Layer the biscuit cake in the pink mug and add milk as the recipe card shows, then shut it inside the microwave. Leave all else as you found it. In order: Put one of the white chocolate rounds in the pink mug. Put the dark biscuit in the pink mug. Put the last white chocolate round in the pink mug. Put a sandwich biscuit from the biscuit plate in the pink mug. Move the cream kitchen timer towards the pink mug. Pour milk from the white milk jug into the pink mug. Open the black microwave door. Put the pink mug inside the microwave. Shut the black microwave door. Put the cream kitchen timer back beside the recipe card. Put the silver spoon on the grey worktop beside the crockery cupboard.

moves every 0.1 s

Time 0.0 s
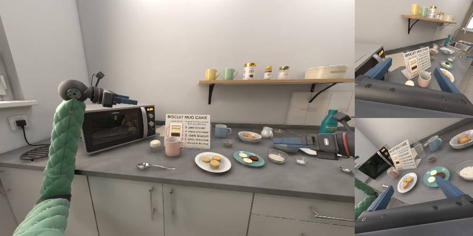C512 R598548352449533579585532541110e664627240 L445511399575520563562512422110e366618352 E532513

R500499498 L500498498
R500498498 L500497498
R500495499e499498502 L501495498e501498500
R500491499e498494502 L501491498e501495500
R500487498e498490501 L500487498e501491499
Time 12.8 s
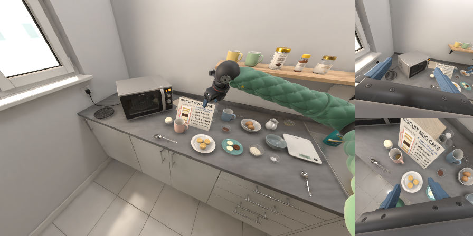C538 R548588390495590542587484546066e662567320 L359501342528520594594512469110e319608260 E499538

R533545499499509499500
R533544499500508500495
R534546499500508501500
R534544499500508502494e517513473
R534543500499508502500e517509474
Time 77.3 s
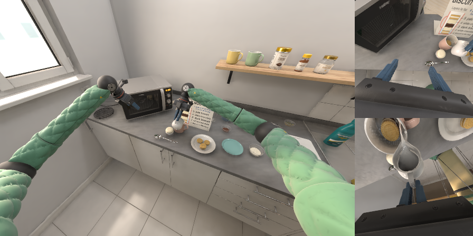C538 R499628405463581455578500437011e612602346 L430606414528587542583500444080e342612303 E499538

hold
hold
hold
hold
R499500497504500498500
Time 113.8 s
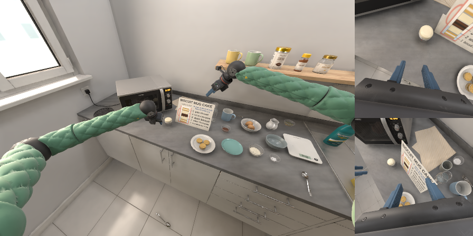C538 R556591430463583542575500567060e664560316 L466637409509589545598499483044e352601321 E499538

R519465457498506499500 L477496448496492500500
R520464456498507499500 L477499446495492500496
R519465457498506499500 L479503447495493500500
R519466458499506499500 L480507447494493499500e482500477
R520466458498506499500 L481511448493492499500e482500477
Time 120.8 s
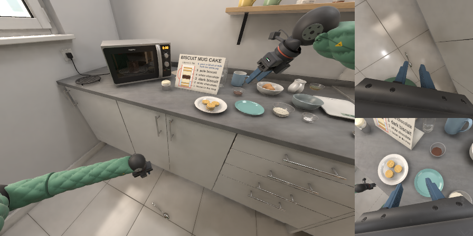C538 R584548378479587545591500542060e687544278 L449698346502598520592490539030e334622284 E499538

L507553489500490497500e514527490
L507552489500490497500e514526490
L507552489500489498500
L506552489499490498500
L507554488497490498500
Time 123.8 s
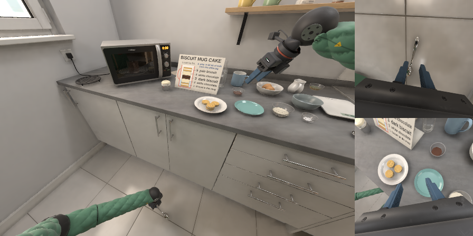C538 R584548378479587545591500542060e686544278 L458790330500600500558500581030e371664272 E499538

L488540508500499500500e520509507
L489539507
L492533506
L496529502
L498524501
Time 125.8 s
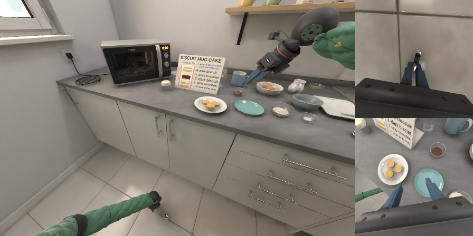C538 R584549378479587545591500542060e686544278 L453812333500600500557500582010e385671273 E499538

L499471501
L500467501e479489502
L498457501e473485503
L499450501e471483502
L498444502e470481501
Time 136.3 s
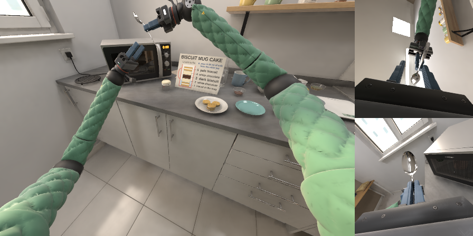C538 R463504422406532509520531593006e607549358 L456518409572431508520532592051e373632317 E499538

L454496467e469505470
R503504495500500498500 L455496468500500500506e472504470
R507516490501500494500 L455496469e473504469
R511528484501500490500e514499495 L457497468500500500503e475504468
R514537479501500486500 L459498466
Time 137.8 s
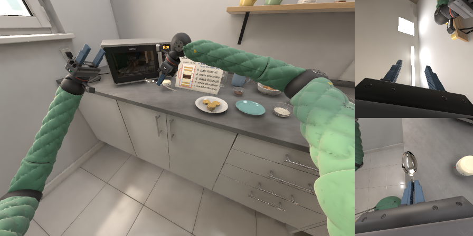C538 R476562402447584512531506595006e621543352 L421518384572431509520532593060e347635288 E499538

R501544501502500487500
R501534500501500491500
R502526500500500495500
R501521499
R501515499
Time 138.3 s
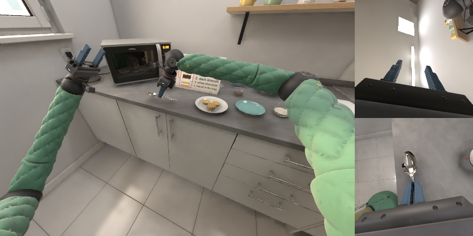C538 R476582403459591513531501595006e617546354 L421518384572431509520532593060e347635288 E499538

L501498499
R501499499
hold
hold
hold
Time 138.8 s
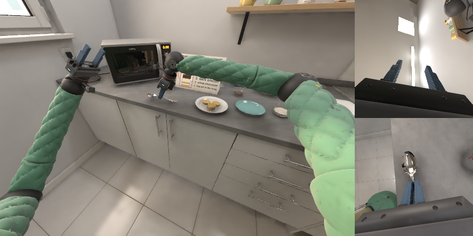C538 R476583403459590513532501595006e617547354 L421518384572431509520532593060e347635288 E499538

hold
L502498498
R502498498
hold
hold
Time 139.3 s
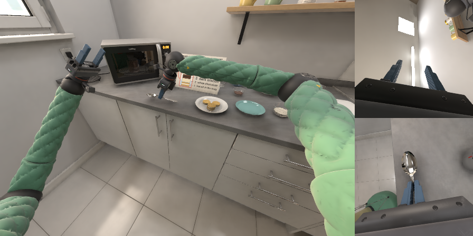C538 R476583402459590513532501595006e617547354 L421518384572431509520532593060e347635288 E499538

hold
R501504499
R501510499
R501511499
R501508499501500500522
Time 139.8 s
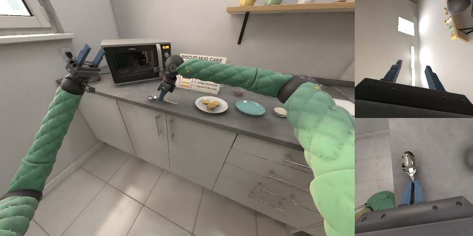C538 R476587402459590513532501595006e617549354 L421518384572431509520532593060e347635288 E499538

R501503499
R501500499500500500500
hold
R501497499
R503487498
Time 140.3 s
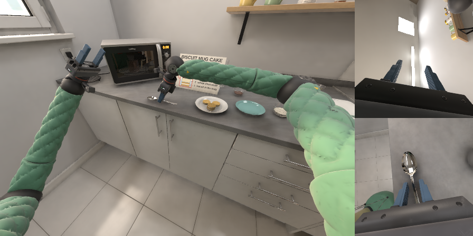C538 R476587402460591513531500595028e617549354 L421518384572431509520532593060e347635288 E499538

R507475496500500500503
R510467492e505486497
R512466486500500500511e506484496
R513464476
R515463467500500500509
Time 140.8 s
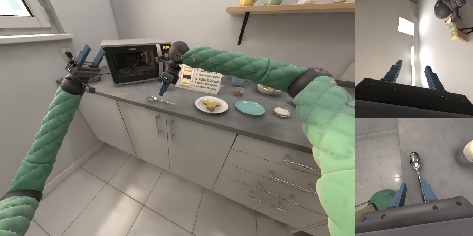C538 R481573397460591513532500595039e622542351 L421518383572431509520532593060e347635288 E499538

R517462462
R517464460500500500508
R517464460
R515466462499500500504e513482489
R513471469e510486491
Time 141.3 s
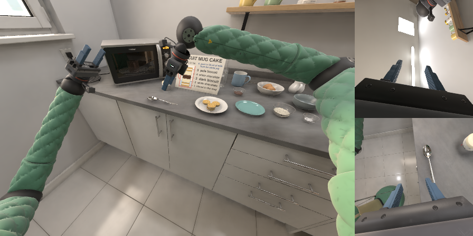C538 R489553376460590514532500595060e631532345 L421518384572431509520532593060e347635288 E499538

R510477476
R506487486
hold
hold
hold
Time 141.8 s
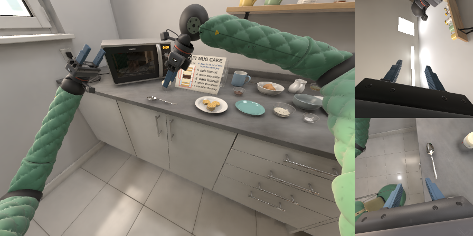C538 R491549371460591513532500595060e633528342 L421518384572431509520532593060e347635288 E499538

hold
hold
hold
hold
hold
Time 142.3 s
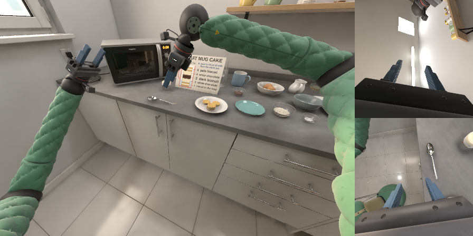C538 R491548371460591513532500595060e633528342 L421518384572431509520532593060e347635288 E499538

hold
hold
hold
hold
hold
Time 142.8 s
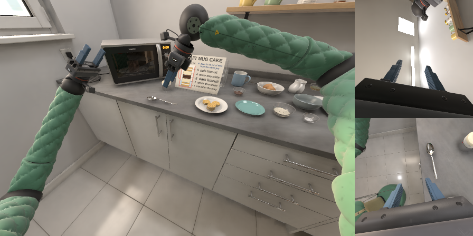C538 R491548371460591513532500595060e633528342 L421518384572431509520532593060e347635288 E499538

hold
hold
hold
hold
hold
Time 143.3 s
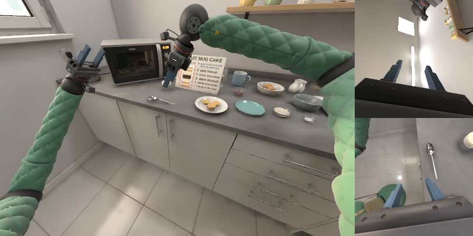C538 R491548371460591513532500595060e633528342 L421518384572431509520532593060e347635288 E499538

done
